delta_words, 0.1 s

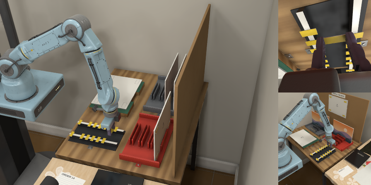R -169 1115 1213, 1 100 0, -31 0 -95, 33. Base. Camera 1181, -2 60 80, 100 4 0

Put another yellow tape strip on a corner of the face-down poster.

R right 15 up 2 away 51 tipaway 0 close 4 B500500500
